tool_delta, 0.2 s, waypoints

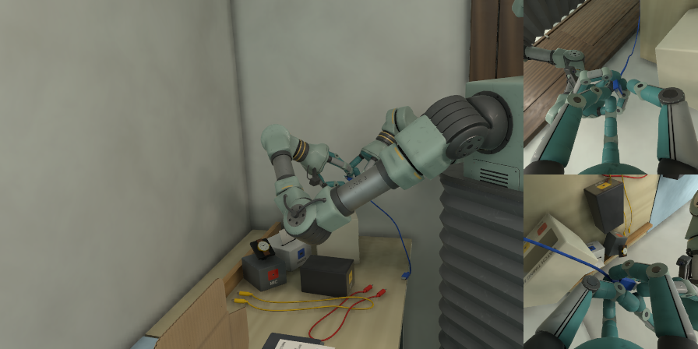R 242 365 1265, -64 73 -22, -70 -68 -22, 13, tips 0 27 100, 8 1 130, -8 1 131. L 220 320 1256, 83 50 24, -53 85 3, 19, tips 0 35 147, 8 -4 147, -7 -4 147. Base. Camera 625, -2 24 97, 100 8 0

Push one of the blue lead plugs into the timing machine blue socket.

R500500500500500500487i494501496m505498497 L500504508500500500499t500500500i499500500m500500500 B500500500
